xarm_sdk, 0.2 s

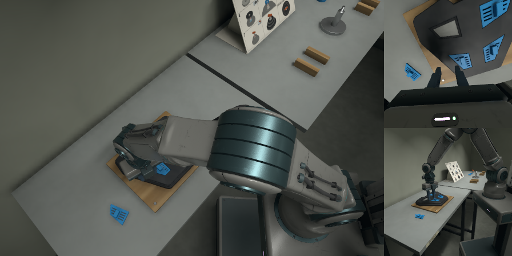R 524 -94 83, -1 0 -100, -82 -58 1, 34. Base. Camera 367 167 843, 3 -49 -87, -100 -5 -1
arm.set_servo_cartesian([523.6, -94.0, 82.8, 179.5, 0.1, -54.7])
arm.set_gripper_position(261)
base.move(0.0, 0.0, 0.0)

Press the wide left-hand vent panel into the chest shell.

arm.set_servo_cartesian([561.1, -51.0, 81.7, 179.5, 0.1, -75.7])
base.move(-0.2, 0.0, 0.0)
